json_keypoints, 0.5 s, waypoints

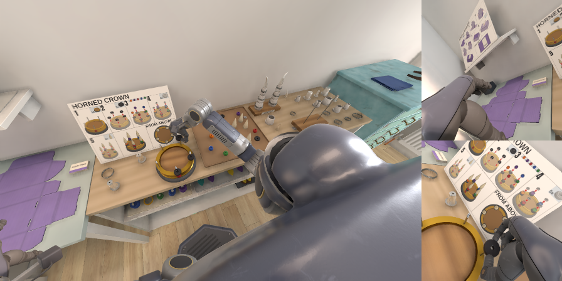R 522 -180 110, -3 11 -99, 96 27 0, 16, tips 17 25 107, 17 67 107, 6 45 63, -10 43 56, -22 42 51. L 400 329 202, 54 17 -83, -79 -24 -56, 96, tips 15 12 123, 21 -106 124, 4 -106 125, -13 -107 122, -28 -104 102. Base. Head -37 52. Camera 93 -46 634, 50 -37 -78, -60 -80 0
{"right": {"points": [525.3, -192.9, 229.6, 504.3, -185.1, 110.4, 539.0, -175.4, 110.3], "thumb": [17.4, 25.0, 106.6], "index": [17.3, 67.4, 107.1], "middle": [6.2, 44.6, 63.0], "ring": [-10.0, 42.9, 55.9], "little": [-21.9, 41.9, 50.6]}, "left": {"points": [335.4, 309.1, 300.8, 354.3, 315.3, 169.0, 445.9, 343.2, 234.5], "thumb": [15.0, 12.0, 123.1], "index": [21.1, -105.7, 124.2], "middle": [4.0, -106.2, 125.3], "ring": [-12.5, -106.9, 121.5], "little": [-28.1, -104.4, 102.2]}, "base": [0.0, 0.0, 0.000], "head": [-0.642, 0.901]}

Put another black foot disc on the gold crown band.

{"right": {"points": [525.0, -192.9, 219.3, 511.4, -183.1, 100.0, 531.4, -177.5, 100.0], "thumb": [16.4, 31.0, 103.6], "index": [18.3, 61.4, 106.1], "ring": [-10.1, 43.2, 55.8], "little": [-21.5, 41.9, 50.5]}, "left": {"points": [335.4, 309.0, 300.9, 354.3, 315.1, 169.1, 445.9, 343.1, 234.6]}, "base": [-0.3, -0.1, 0.000]}
